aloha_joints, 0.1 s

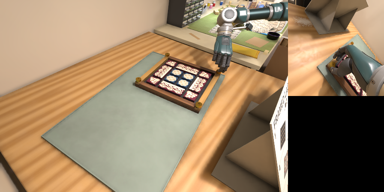R joints 75 61 -86 92 123 -79 -91, 459 -211 68, -2 5 -100, -41 91 5, 32, tips 15 24 124, 24 70 125, 6 70 125, -10 40 66, -21 39 60. Torso joints 609. Base. Camera 365 607 522, 40 -63 -66, -83 -56 3
[1.308, 1.061, -1.504, 1.600, 2.142, -1.375, -1.583, 0.33, 0.015, 0.024, 0.124, 0.024, 0.070, 0.125, 0.006, 0.070, 0.125, -0.010, 0.040, 0.066, -0.021, 0.039, 0.060, 0.609, 0.000, 0.000, 0.000]

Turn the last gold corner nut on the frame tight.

[1.302, 1.048, -1.506, 1.586, 2.134, -1.395, -1.624, 0.33, 0.015, 0.024, 0.124, 0.024, 0.070, 0.125, 0.007, 0.071, 0.125, -0.010, 0.040, 0.066, -0.021, 0.039, 0.060, 0.609, 0.000, 0.000, 0.000]
